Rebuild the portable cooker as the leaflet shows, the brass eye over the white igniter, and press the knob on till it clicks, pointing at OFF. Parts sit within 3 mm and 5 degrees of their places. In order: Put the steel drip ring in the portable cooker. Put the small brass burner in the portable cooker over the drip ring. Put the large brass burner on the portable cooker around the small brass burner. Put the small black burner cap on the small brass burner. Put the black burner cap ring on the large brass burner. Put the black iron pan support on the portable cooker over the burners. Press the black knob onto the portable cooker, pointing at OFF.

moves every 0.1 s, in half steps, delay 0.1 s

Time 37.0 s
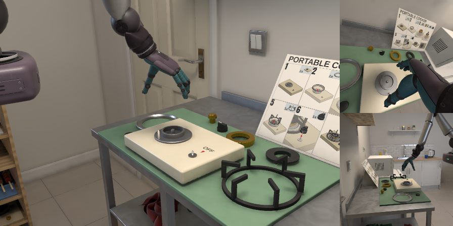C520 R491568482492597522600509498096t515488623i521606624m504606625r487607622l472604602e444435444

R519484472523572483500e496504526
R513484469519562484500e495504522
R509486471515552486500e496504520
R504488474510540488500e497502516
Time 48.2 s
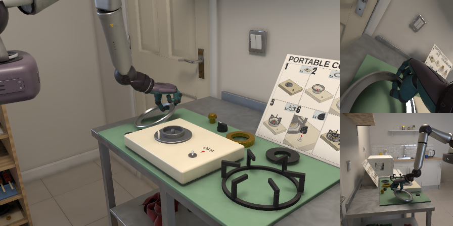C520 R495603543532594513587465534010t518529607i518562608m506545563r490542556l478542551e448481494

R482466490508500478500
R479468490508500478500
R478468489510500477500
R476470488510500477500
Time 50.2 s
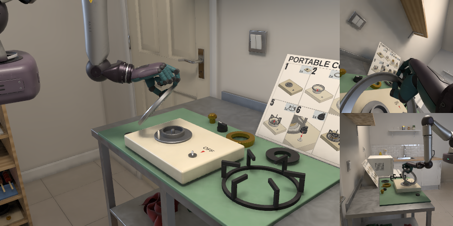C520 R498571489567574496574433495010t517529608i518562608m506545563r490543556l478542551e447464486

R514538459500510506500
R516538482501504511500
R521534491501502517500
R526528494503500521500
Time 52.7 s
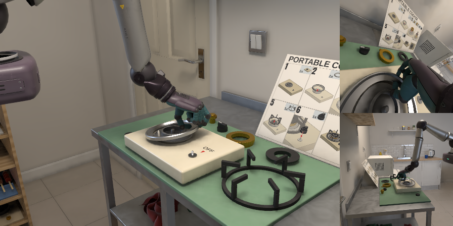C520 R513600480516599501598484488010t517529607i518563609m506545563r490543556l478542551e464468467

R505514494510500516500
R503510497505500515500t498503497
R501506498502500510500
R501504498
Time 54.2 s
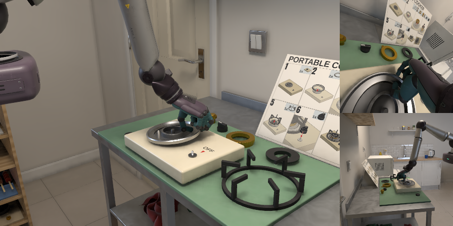C520 R513602479506600507599495487011t517528607i518563609m506545563r490543556l478542551e466467461

Rt500493501i499507499m500499504r500499502l500499503
Rm500498507r500498506
Rt500494500i499502499m500498507r500499505l501498506
Ri499500500m500500506l500499503
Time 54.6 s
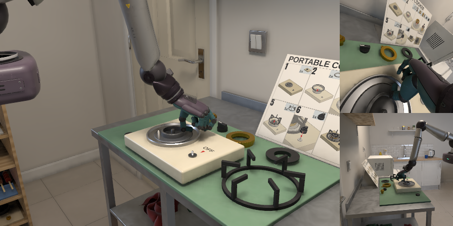C520 R514602479505600507599496487017t517525607i518570608m506544568r490541560l478541554e466467461

Rt500495500m500500504r500500502l500500503
Rm500500503r500500502l500500502
Rm500500502
Rt500497500r500500502
R493492499r500500502l501500501
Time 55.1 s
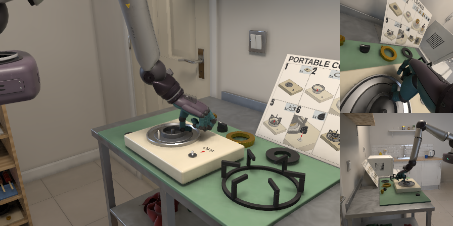C520 R514602479505600507599496487019t517522606i517570608m506543574r490541563l478540558e466467461

R493476499501502498500t500498501
R496462499507508498500t500500501r500499501
R498458496513514498500t500504501r500499501l500499501
R500460494514518499500
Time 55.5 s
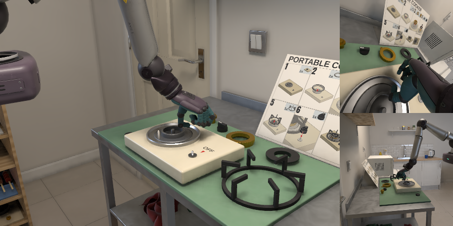C520 R513598479506599509599496484021t517521606i517570608m506544574r490541565l479540559e465464461

R500464494514520499500t500503500
R498470496513518498500
R498474499510514498500
R497484497507508498500
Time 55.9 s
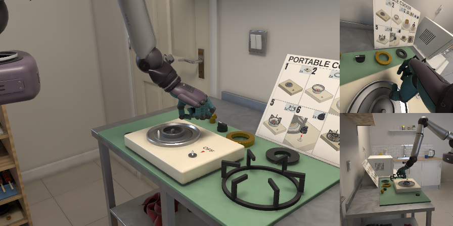C520 R513592479509598517596496472018t517524607i517570608m506544574r490540566l478539560e463459458

hold
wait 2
Ri500501501
Rt501497506i499506509
Rt502484515i498519516
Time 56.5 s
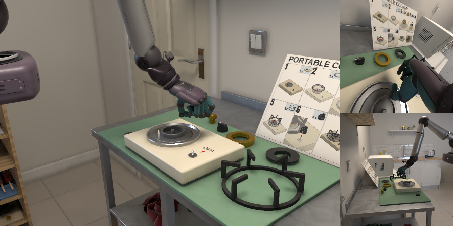C520 R513590479510598519595496470017t517524607i517570608m506544574r490540566l478539560e462458456

Rt501473517i498529514
Rt498470510i500525507
Ri501513501
Ri501506499
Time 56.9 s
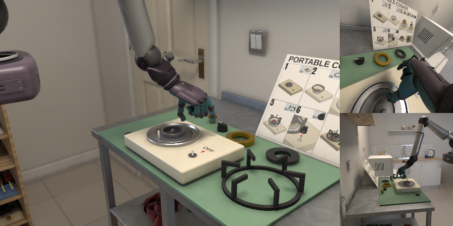C520 R513591479510598518595496470058t518499625i515600625m506544574r490540566l478539560e462458456

Rt499495499i500503499
hold
hold
R504490514504502501500t500513502i500491502
R508482531508504499500t500514502i500489502
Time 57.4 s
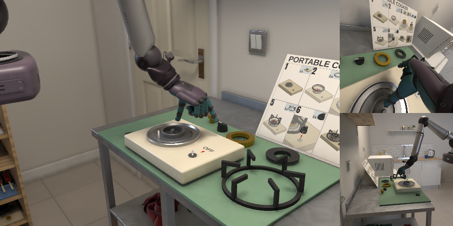C520 R513590479510598519595496470072t515488623i515605624m506544574r490540566l478539560e462458456

R516484556514508496500t500514501i500488501
R520494572518512494500i500489500
R526506593524514494500i500489500
R529512604525516492500i500489500
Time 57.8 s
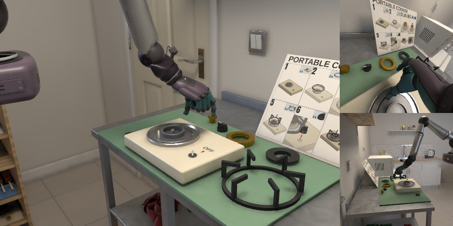C520 R517588490513595527593497464047t515504627i515589626m506544574r490540566l478539560e462458459

R531520611526516491500t500501498i500491500
R533524612528516489500t500508499i500496499
R531530611528516489500t500511500i500498500
R530532607525516490500t500502500i500496500
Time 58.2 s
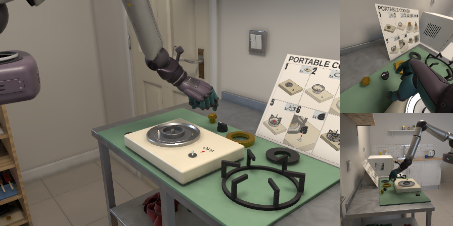C520 R524592511522589540589499455038t516509624i515579625m506544574r490540566l478539560e464468466

R527534594522514490500t500504500i500491499m500500498r500500498l501501498
R523536580519510490500t499500500i500499500m500500501r501500500l501500500
R519538555512508492500t500507500i500498500m500500499r500500499l501500500
R511536536507504495500t500502500i500505501m500500501r500500501
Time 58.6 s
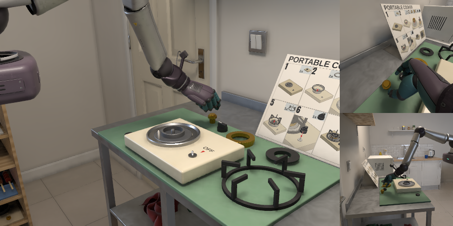C520 R529599529530582549585500448031t515513625i515574625m506544574r490540565l479539559e465482474

R507524516504502498500
hold
hold
hold
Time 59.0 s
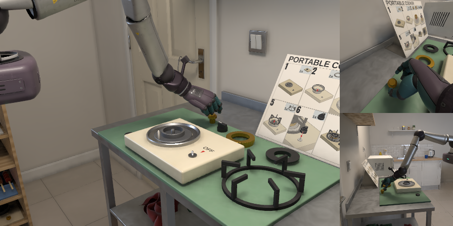C520 R530603532532580551584500446031t515515625i515578626m506544574r490540566l479539559e466489477

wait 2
R502508501
R505518504
R506526505
R505526504t500505500i500494500
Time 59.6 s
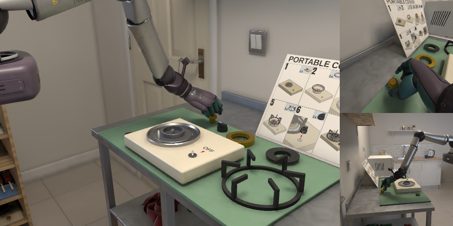C520 R531605533532580551585500447031t515515625i515578626m506544574r490540566l479539559e466491478

R503524503
R500520500t500505500i500494500
R500512500t500505500i500493500
R500506497t500504500i500494500
